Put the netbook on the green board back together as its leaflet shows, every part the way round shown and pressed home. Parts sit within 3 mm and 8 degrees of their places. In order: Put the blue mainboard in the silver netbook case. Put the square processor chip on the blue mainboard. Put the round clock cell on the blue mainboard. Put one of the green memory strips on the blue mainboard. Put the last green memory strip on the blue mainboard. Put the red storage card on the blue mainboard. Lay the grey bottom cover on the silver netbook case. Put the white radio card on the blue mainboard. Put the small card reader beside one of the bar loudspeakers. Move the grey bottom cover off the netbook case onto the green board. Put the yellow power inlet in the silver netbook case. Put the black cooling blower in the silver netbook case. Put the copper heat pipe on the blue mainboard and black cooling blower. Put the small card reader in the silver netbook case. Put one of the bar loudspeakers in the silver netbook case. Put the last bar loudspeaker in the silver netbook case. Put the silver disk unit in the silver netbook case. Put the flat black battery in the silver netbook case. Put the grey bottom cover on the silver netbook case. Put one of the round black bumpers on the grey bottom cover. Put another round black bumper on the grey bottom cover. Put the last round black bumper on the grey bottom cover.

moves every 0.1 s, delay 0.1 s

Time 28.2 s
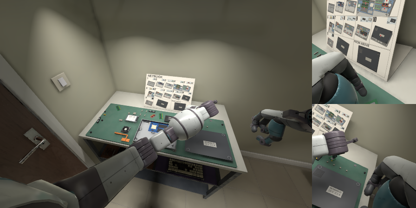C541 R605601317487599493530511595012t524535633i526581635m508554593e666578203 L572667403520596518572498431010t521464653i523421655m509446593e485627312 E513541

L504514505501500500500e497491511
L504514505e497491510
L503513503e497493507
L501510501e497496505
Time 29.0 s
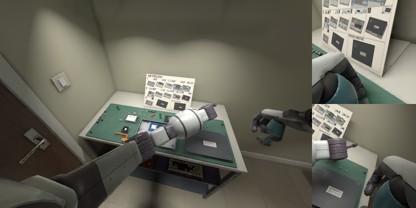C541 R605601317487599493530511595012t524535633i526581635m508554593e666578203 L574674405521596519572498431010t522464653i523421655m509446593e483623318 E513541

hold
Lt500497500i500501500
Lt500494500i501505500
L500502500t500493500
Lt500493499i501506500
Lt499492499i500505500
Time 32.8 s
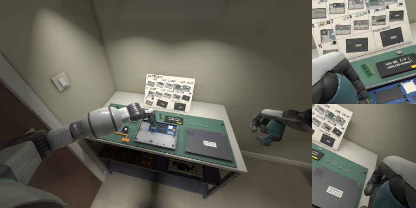C541 R605601317487599493530511595012t524535633i526581635m508554593e666577203 L498667387532594491485496401001t521458654i524427656m509445579e376608307 E513541

Lt501495498i500506498m500500501
Li500505498m500500503
Lt501495499m500501504
Lm500501504
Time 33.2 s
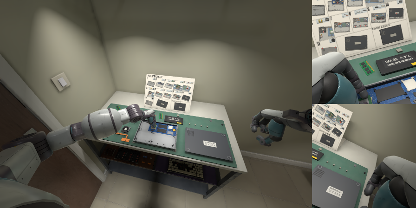C541 R605601317487599493530511595012t524535633i526581635m508554593e666577203 L498668387532594491485496401002t521458653i524427655m509445581e376608307 E513541

L500501500
L500502499
L500503499
L500505499500501500500
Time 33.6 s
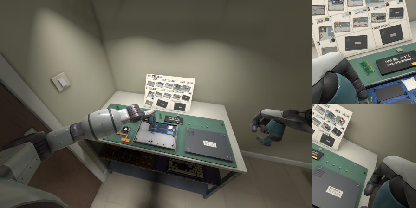C541 R604601317487599493530511595012t524535633i526581635m508554593e665578203 L498668387532594491485496401002t521459654i524427655m509446584e376608307 E513541

L500506499
L500506499
L500504499
L500503500
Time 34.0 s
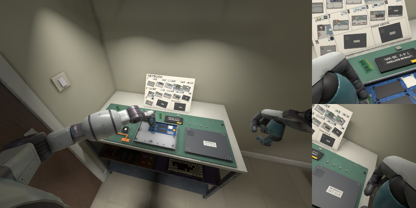C541 R605601317487599493530511595012t524535633i526581635m508554593e665577203 L498671386532594491484496401002t521459654i524427655m509446584e376609306 E513541

L500503500
hold
Lt501494498m500500501
Lt501493498i501506498m500499500
Li501507498m500499499
Lt501492498i501508498m500499497
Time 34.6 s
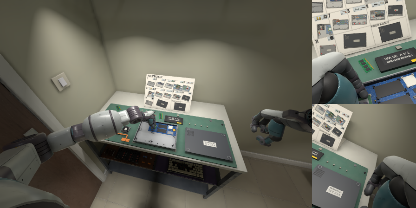C541 R605601317487599493530511595012t524535633i526581635m508554593e665578203 L498671386532594491484496401002t521459654i524427655m509445584e376609306 E513541

Lt501493498i501507498m500500499
L500501500t501496499i501502499m500501504
L500500499t501500499i500498499
Lt500502500i499496500
L501500500t500502500m500500503
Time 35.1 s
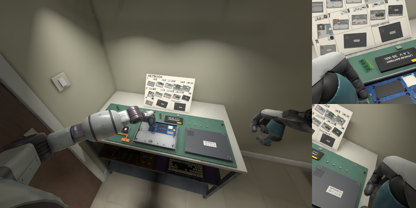C541 R604601317487599493530511595012t524535633i526581635m508554593e666578203 L498671386532594491484496401002t521458653i524426655m509446587e376609306 E513541

L501499501
L500496501m500500503
L500494500m500500503
L500490500
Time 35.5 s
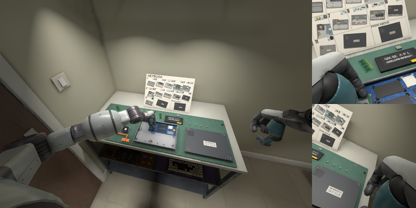C541 R604601317487599493530511595012t524535633i526581635m508554593e665577203 L498670386532594491484496401005t521460653i524424655m509446590e376609306 E513541

L500486499m499500503
L500486500
L500492500m500500501
hold
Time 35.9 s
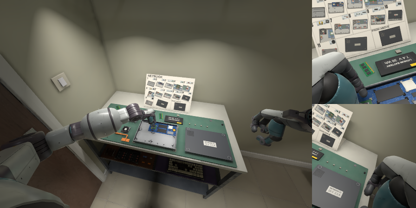C541 R605601317487599493530511595012t524535633i526581635m508554593e666578203 L498665386532594491484496401005t521460653i524423655m508446593e376607307 E513541

hold
hold
hold
Le505514492
Le509526485
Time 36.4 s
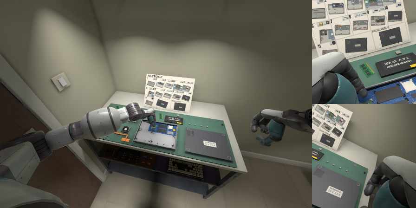C541 R605601317487599493530511595012t524535633i526581635m508554593e665577203 L498665387532594491484496401005t521460653i524423655m509446593e376609306 E513541

Le513532482
Le514531482
Le516531481
Le518531481
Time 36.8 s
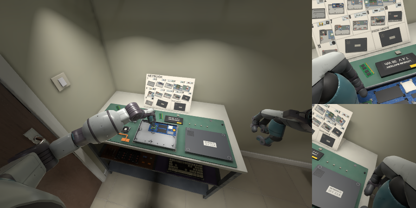C541 R604601317487599493530511595012t524535633i526581635m508554593e666577203 L498665386532594490484495401005t521460653i524424655m509446593e382621299 E513541

Le521531480
L501501499e523531480
Le526530480
Le528530480
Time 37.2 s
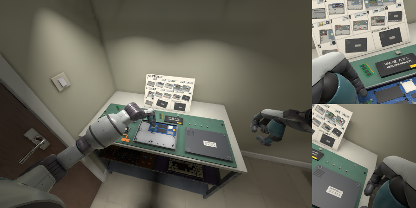C541 R604601317487599493530511595012t524535633i526581635m508554593e666577203 L498665386533594490484495401005t521460653i524423655m509446593e390634290 E513541

Le531529480
Le533528480
Le535526481
Le537525482
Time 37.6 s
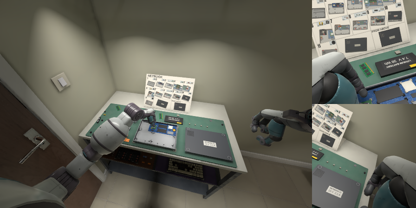C541 R604601317487599493530511595012t524535633i526581635m508554593e666577203 L498665386533594490484496401005t521460653i524423655m509446593e403645282 E513541

Le539523482
Le542521482
Le543519483
Le535514488
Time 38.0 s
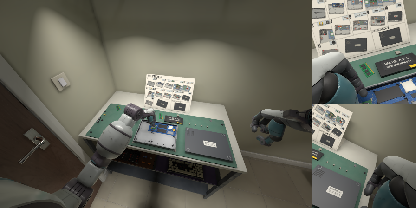C541 R605601317487599493530511595012t524535633i526581635m508554593e666577203 L498665386533594491484496401005t521460653i524423655m509446593e419654275 E513541

hold
hold
hold
hold
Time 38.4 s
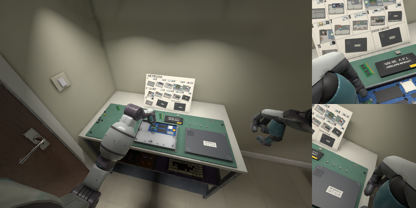C541 R604601317487599493530511595012t524535633i526581635m508554593e666577203 L498665386532594491484496401005t521460653i524423655m509446593e423655273 E513541

hold
R501504505500502500500 L500493500
R502509512501505500500 L497486500500500501500
R502516521501509500500 L487481502501499502500
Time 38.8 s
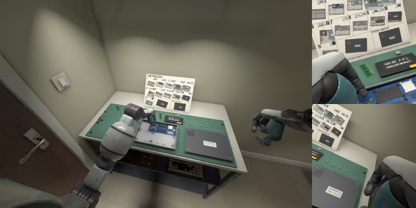C541 R605602319487599494533510594012t524535633i526581635m508554593e665580205 L498662386532594491484496401005t521460653i524424655m509446593e423655274 E513541

R502521527501512499500 L476480504501497502500
R503528535501515498500 L462481506501496503500
R504533541501518498500 L452483507502495504500
R504537545501520498500 L446486508502494505500
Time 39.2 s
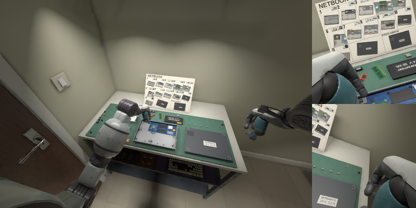C541 R607613332486599498551509586012t524535633i526581635m508554593e659595218 L484655388528596495490498401005t521460653i524423655m509446593e416653275 E513541

R504538546502520497500 L444488508502493506500
R505538546502520496500 L443490508502493506500
R505538546502520496500 L443491507502494506500
R504539545501520497500 L443492507501494506500
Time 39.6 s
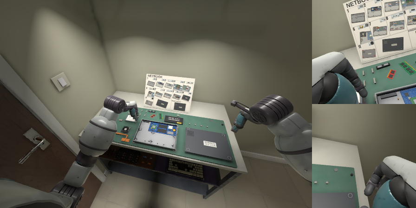C541 R609628351489599502573507568012t524535633i526581635m508554593e648610235 L461650392521598500499500400005t521460653i524423655m509446593e404649273 E513541

R504540545501520497500 L443492508501494506500
R505540546501520496500 L443494508501493506500
R504540546502520496500e467518539 L444495508502494506500
R504539545502520496500 L444494509502494506500
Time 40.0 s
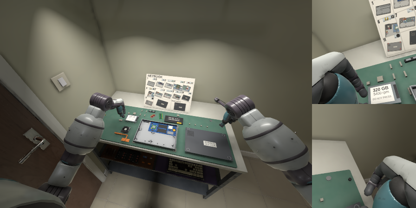C541 R611644369493600505589504546012t524535633i526581635m508554593e634620251 L437648395513599503508502400005t521460653i524423655m509446593e394645272 E513541

R505540544501519497500 L443493508502494507500
R504540544501519497500 L444495508501493506500
R504539543501519497500 L446496508501494506500
R503534537501516496500 L453495507501495505500
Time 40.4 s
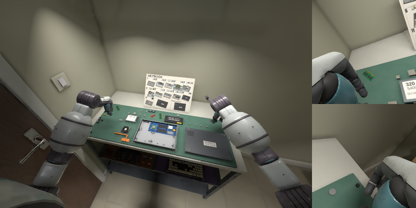C541 R613660387497600507598502521012t524535633i526581635m508554593e619624268 L414646399504600506516505401005t521460653i524423655m509446593e385640271 E513541

R503528530501513497500e472498532 L461496506501496505500
R503520522501510497500 L471497504501497504500
R503514516501507498500 L480498502500498503500
R502508508501504499500 L490499501
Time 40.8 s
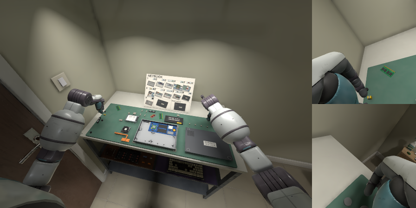C541 R615669397501600507600499506012t524535633i526581635m508554593e609623279 L401645401499600506520507402005t521460653i524423655m509446593e380637270 E513541

R501503503 L496499500
hold
hold
hold
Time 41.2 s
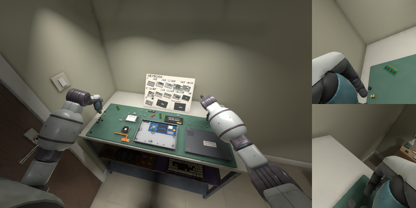C541 R615670398501600507600499504012t524535633i526581635m508554593e608623280 L400644401498600506520507402005t521460653i524423655m509446593e380637270 E513541

R500503502
R501507505
R501510507
R501511508
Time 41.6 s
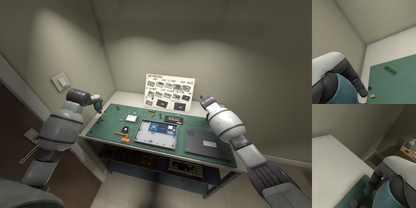C541 R615672400501600507600499504012t524535633i526581635m508554593e607623281 L400644401498600506520507402005t521460653i524423655m509446593e380637270 E513541

R500512508
R501512507
R501511505
R500509502
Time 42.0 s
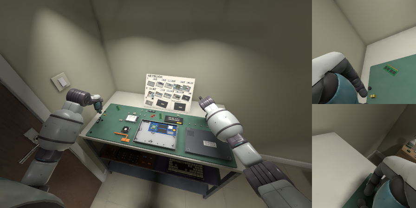C541 R616677402501600507600499504012t524535633i526581635m508554593e604623283 L400644401498600506520507402005t521460653i524423655m509446593e380637270 E513541

R500507500
R500505500
hold
hold
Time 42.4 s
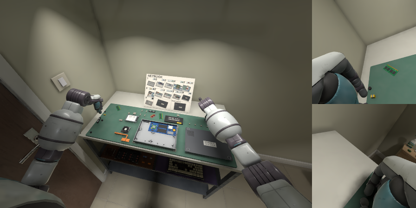C541 R616679403501600508600498504012t524535633i526581635m508554593e604624283 L400644401498600506520507402005t521460653i524423655m509446593e380637270 E513541

hold
Rt500500501
hold
R500501500
R500499500
Ri499500501
R500499500
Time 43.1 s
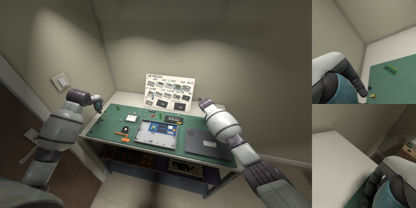C541 R616678402501600508600499504012t524535633i526581635m508554593e604624282 L400644401498600506520507402005t521460653i524423655m509446593e380637270 E513541

R500499500t501500500
hold
Rt500500499
Rt500501500i501497500
Rt500504500i501494499
Rt500504500i501494499
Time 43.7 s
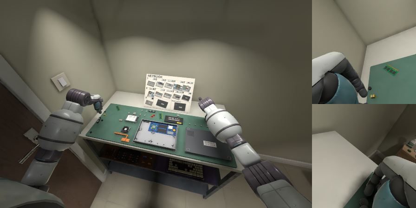C541 R616678403501600508600499504010t525536633i526580636m508554593e604624283 L400644401498600506520507402005t521460653i524423655m509446593e380637270 E513541

Ri500494500
Rt499502500i500495500
Rt500502500i501495500
Rt500499500i500499500
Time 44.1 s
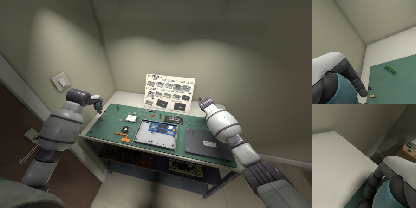C541 R616678403501600508600498504004t524539633i527573636m508554593e604624283 L400644401498600506520507402005t521460653i524423655m509446593e380637270 E513541

Rt500501498i500498498m500500498
Rt500503498i500496497m500499496
hold
Rt501505499i501495499m500500496
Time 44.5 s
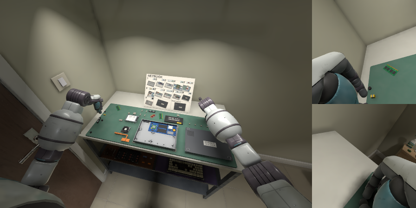C541 R616678403501600508600499504004t524539633i527572635m508554590e604624283 L400644401498600506520507402005t521460653i524423655m509446593e380637270 E513541

Rm500500496
Rm500500496
Rt500505498m500500496
R500498500
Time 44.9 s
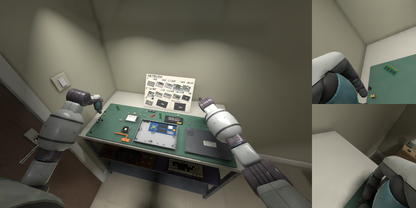C541 R616678403501600508600499504003t525539634i527572636m508554585e604624283 L400644401498600506520507402005t521460653i524423655m509446593e380637270 E513541

R500494500m500500496
R498487500
R495478499500498499500i501496497m500500497e508495500
R484473495499492499500m500501498
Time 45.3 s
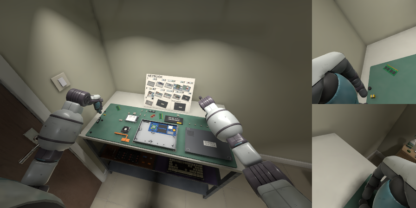C541 R614673402502600508600498505003t524539634i527572636m509554581e605623282 L400644401498600506520507402005t521460653i524423655m509446593e380637270 E513541

R470474490499485499500 L500500500
R454479485500478499500m500502498
R445484482500473499500e514508478
R439488481500470499500e514506479
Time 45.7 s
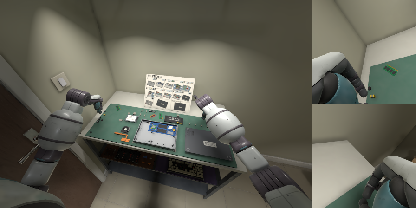C541 R598664397502600508594496532005t524539634i527572636m508556578e611625276 L400644401498600506520507402005t521460653i524423655m509446593e380637270 E513541

R437492481500469499500e512505481
R436497480501469499500e510506483
R437500480501469499500e509505484
R437502480501469500500e507504487
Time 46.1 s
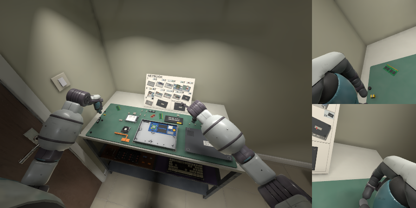C541 R573662390501600510572492569005t524539634i527572636m508556578e615627269 L400644401498600506520507402005t521460653i524423655m509446593e380637270 E513541

R437503480501469500500e506502489
R439507480501470500500e505503491
R442509482501471501500e503503493
R452513486501476501500e501503494
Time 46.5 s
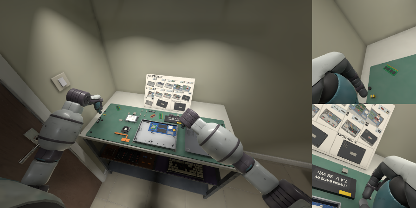C541 R548664382499599511538490592005t524539634i527572636m508556578e616628266 L400644401498600506520507402005t521460653i524423655m509446593e380637270 E513541

R466518490501482501500
R479520494501489502500
R491519497
R498512499500499501500
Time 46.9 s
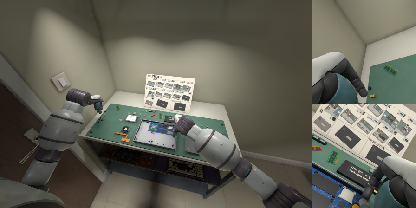C541 R538671379496599512521489597005t524539634i527572636m508556578e615630264 L400644401498600506520507402005t521460653i524423655m509446593e380637270 E513541

R500506500
hold
hold
hold
R500501500
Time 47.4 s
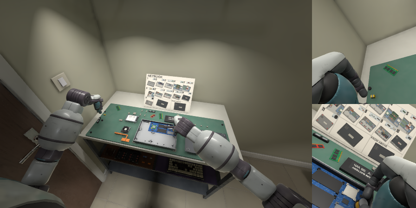C541 R538672379496599512521489597005t524539634i527572636m508556578e615630264 L400644401498600506520507402005t521460653i524423655m509446593e380637270 E513541

R500503500
R499504500501500500500
R498505499t501505498
R499505499
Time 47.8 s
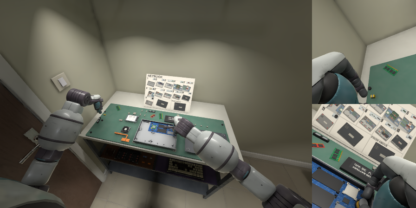C541 R537674379496599512521489597005t524539634i527572636m508556578e615631263 L400644401498600506520507402005t521460653i524423655m509446593e380637270 E513541

R500504500
R500503500
hold
R500502500
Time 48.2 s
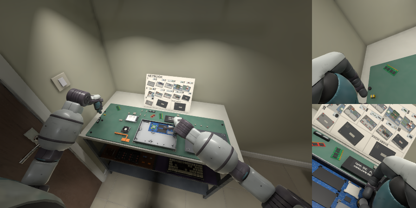C541 R537675379496599513521489597004t525539633i527573636m508556578e614631263 L400644401498600506520507402005t521460653i524423655m509446593e380637270 E513541

R500502500
hold
hold
R500501500t501502499i500497499
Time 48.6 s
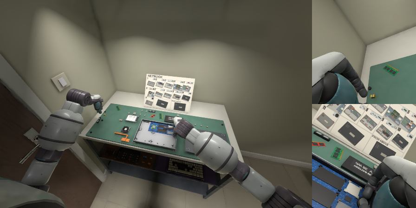C541 R537675379496599513521489597004t525540633i527573636m508556578e614631263 L400644401498600506520507402005t521460653i524423655m509446593e380637270 E513541

R500500500t500500501i500499500
Rt500499500i500501500
hold
R500499500t500498500i500502500
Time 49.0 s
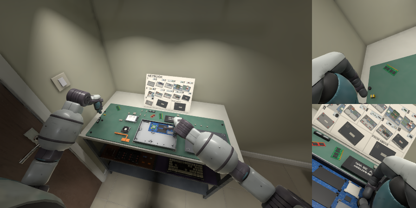C541 R537675379496599512521489597005t525539633i527573636m508556578e614631263 L400644401498600506520507402005t521460653i524423655m509446593e380637270 E513541

R500498500t500497500i500502500
R500496500t500494500i499506499m500499502
R500495500t500496500i499507499m500499507
R500496500t500499501
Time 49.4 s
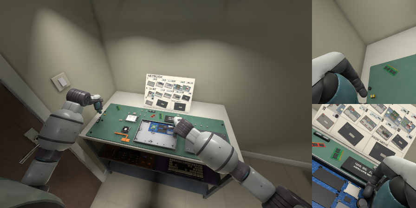C541 R537673379496599513521489597012t525534633i526579635m508555581e615631263 L400644401498600506520507402005t521460653i524423655m509446593e380637270 E513541

R500498500m500500507
Rm500500507
Rm500499506
Rm500499504
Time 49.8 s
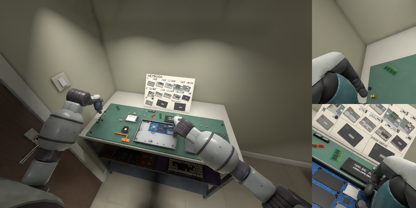C541 R537673379496599513521489597013t525535634i526582635m508555591e615631263 L400644401498600506520507402005t521460653i524423655m509446593e380637270 E513541

R500501500499500500500t500504500i500497500m500500502
R499501500497500499500i500495500
R498500501495500498500t499504499m500500501
R497500501495500497500t500502500i501495500
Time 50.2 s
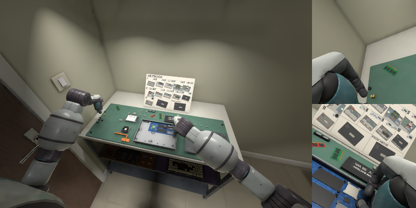C541 R537673379497600509521492597007t524539633i526577635m508554592e613630265 L400644401498600506520507402005t521460653i524423655m509446593e380637270 E513541

R498500501496500497500i501495500e497495511
Rt500502500i501495500
R500501500t500503500i500496500
R500503499t500504500
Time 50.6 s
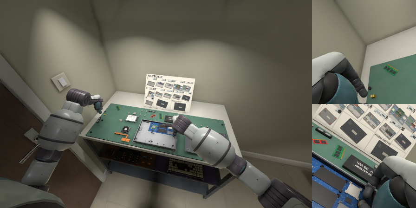C541 R537673379499600505521495598001t524541633i527572635m508554593e613629267 L400644401498600506520507402005t521460653i524423655m509446593e380637270 E513541

R500504500t500504500
R500505500t500500499
R500505500t500502498i501496498m500500499
R500505500t500506497i501493497m500499496
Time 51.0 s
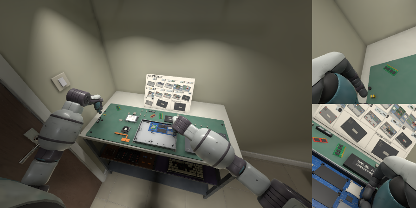C541 R537675379500600506521495598000t524544632i527570635m508554593e613630267 L400644401498600506520507402005t521460653i524423655m509446593e380637270 E513541

Rt501509496i502491496
Rm500500496
R500502500t501504499i500498499m500500496
Rt500502500i499500500m500500496
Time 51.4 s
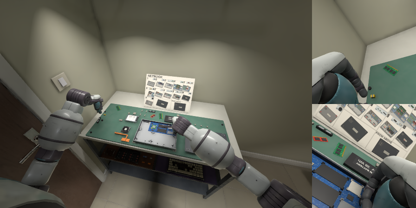C541 R537675379499600506521495598000t524549631i529564632m509554587e612630267 L400644401498600506520507402005t521460653i524423655m509446593e380637270 E513541

R500500500t500500501i499502501m500500496
R500495500t500499501i499503501m500500496
R500489500t500498502i499502502m500501497
R500482500t500498502i499504502m500500506
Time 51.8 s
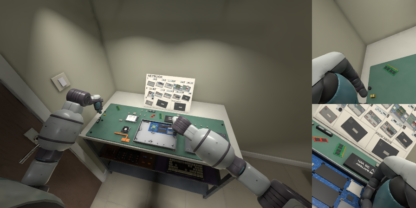C541 R537673379499600506521495598000t524548632i528567634m509554582e613630267 L400644401498600506520507402005t521460653i524423655m509446593e380637270 E513541

R500484500
R500505500
Rm500500503
Rm500500503
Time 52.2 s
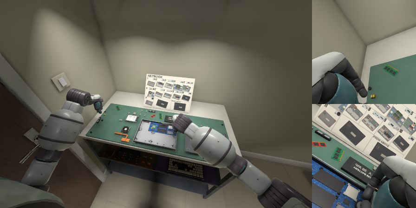C541 R537673378500600505521495598000t524546633i527571635m509553589e612630267 L400645401498600506520507402005t521460653i524423655m509446593e380637270 E513541

hold
Rm500501502
R500499499
R500492500m500501501
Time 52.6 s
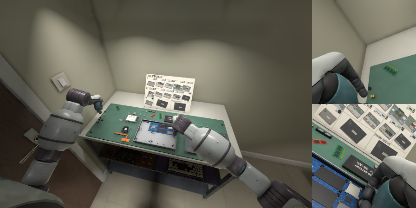C541 R537673379499600505521495598000t524546633i527571635m509554592e612630267 L400644401498600506520507402005t521460653i524423655m509446593e380637270 E513541

R500487500
R500491500
hold
hold
